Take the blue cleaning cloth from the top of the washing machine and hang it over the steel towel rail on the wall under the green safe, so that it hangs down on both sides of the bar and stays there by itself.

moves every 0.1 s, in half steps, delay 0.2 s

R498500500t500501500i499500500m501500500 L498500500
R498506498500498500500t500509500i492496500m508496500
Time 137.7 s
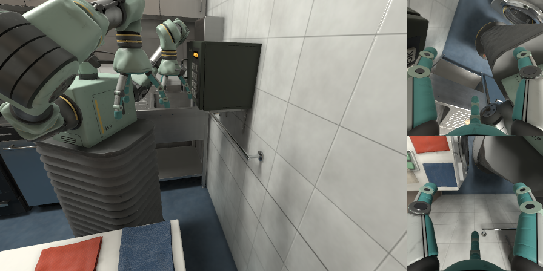C527 R454542377500600500529500596142t500418647i571541647m429541647e442509313 L467554446500600500471500404142t500582647i571459647m429459647e467490516

R499516492500496500500t500512500i490494500m510494500
R500536480500492500500t500511500i491494500m509494500
R503558468500488500500t500508499i491495499m509495499
R506578456500484500500t500506500i491495500m509495500
R507592448500480500500t500505500i491495500m509495500
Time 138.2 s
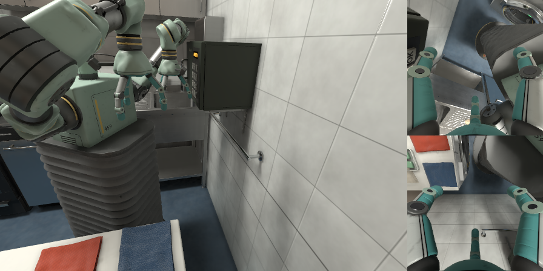C527 R454545376500600500527500596125t500430647i561535647m439535647e442511312 L467554446500600500471500404142t500582647i571459647m429459647e467490516

R508598444500478500500t500506500i490494500m510494500
R508602444500476500500t500507500i490494500m510494500
R508602444500476498500t500508500i490494500m510494500
R508602444500476498500t500508500i490494500m510494500
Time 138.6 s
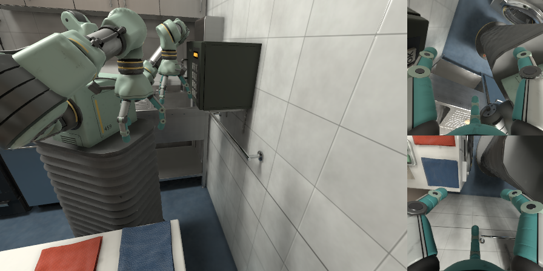C527 R456556369499600500519500598107t500436647i552530647m448530647e440521303 L467554446500600500471500404142t500582647i571459647m429459647e467490516

R508600444500478498500t500508500i490494500m510494500
R508600444498478500500t500508500i490494500m510494500
R508602444498478500500t500508500i489494500m511494500
R508602444498476500500t500511500i489494500m511494500
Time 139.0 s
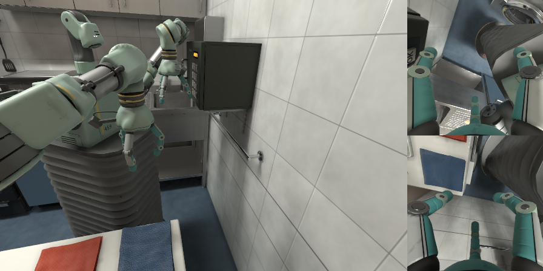C527 R458576359500600501503499600079t500447647i538522647m462522647e434533295 L467554446500600500471500404142t500582647i571459647m429459647e467490516

R508602444500476500500t500512500i495497500m505497500
R508600442500476500500t500512500i496497500m504497500
R508596444500478498500t500512500
R507590448500480498500t500505498i490494497m510494497
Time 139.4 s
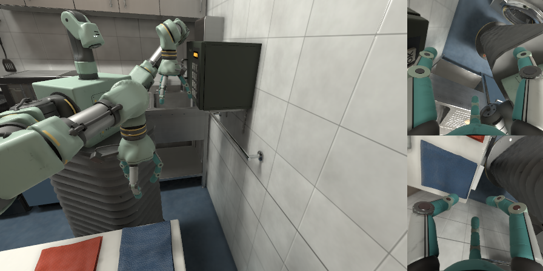C527 R459593349499600500490500599053t500459647i527516647m473516647e427544288 L467554446500600500471500404142t500582647i571459647m429459647e467490516

R506576458498484498500t500503500i499500500m501500500
R503556470498488500500t500502500i501501500m499501500 L498502502
R502534482
R499516492500496500500
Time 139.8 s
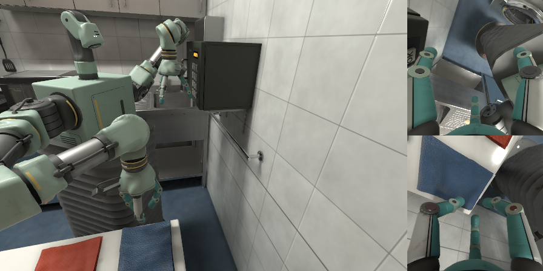C527 R461608340500600500478499597037t500469646i521512646m479512646e419552284 L467554446500600500471500404142t500582647i571459647m429459647e467490516

hold
hold
hold
hold
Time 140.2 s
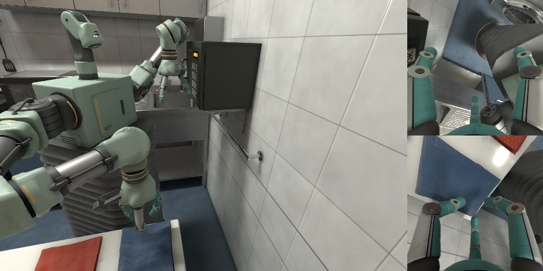C527 R461613338499600500474500597042t500471646i525514646m475514646e417554283 L467554446500600500471500404142t500582647i571459647m429459647e467490516

hold
hold
R498500504
hold
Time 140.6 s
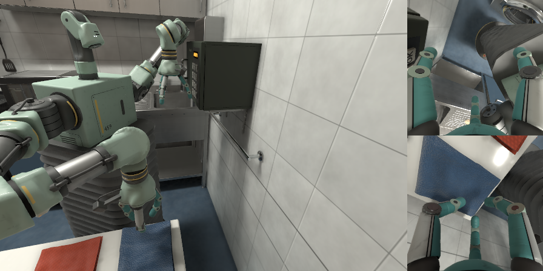C527 R461613338500600500474500597042t500471646i525514647m475514647e417554283 L467554446500600500471500404142t500582647i571459647m429459647e467490516

hold
hold
R500502500
R500510500
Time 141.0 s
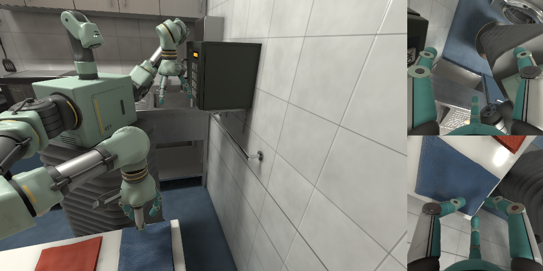C527 R461612338500600500474500597042t500471646i525514647m475514647e417554283 L467554446500600500471500404142t500582647i571459647m429459647e467490516

R500524500
R498544500
R498560500
R498564500
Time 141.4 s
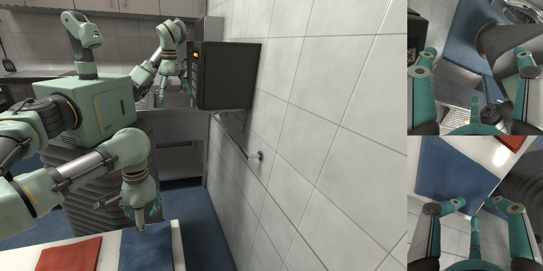C527 R461613338500600500474500597042t500471646i525514646m475514647e417555284 L467554446500600500471500404142t500582647i571459647m429459647e467490516

R498560500
R498548500
R498538500
R498528502
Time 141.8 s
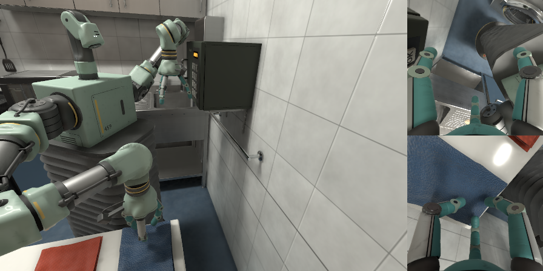C527 R461624338499600500474500597042t500471646i525514647m475514647e417560284 L467554446500600500471500404142t500582647i571459647m429459647e467490516

R498520502
hold
hold
Rt500502500i498499500m502499500
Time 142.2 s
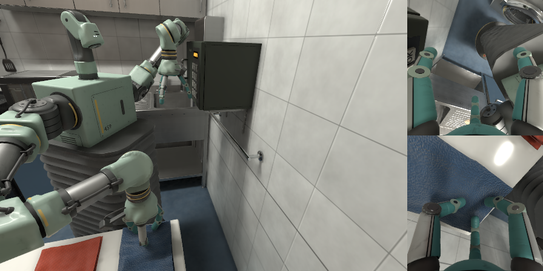C527 R461628338500600500474500597041t500471646i525514646m476514646e417563284 L467554446500600500471500404142t500582647i571459647m429459647e467490516

R498514500t500505498i493497498m506496498
Rm507496498
Rt500504499m505497499
Ri499499500m502499500
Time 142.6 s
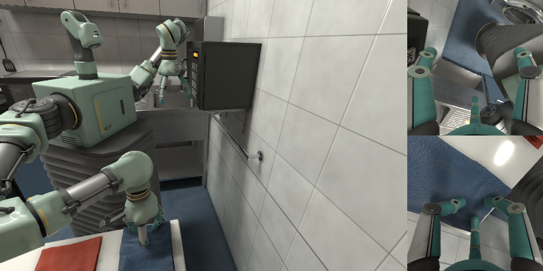C527 R461628338500600500474500597040t500472646i524513645m476514646e417563284 L467554446500600500471500404142t500582647i571459647m429459647e467490516

Rt500500501i501500501m499501501
Ri502501502m498501502
Rt500498502i503501502m497502502
Rt500501501i500500501m500500501
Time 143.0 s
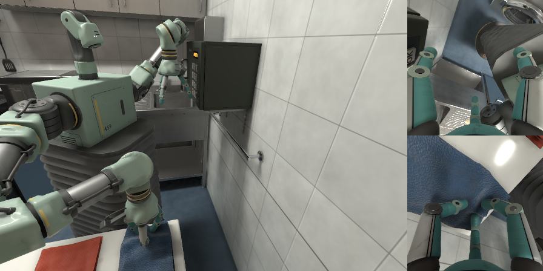C527 R462628338500600500474500597029t500476644i519511644m482511644e417563284 L467554446500600500471500404142t500582647i571459647m429459647e467490516

Rt500508498i491494497m509495497
Rt500516493i481489490m519489490
Rt500519491i478487487m522487486
Rt500515493m517490489
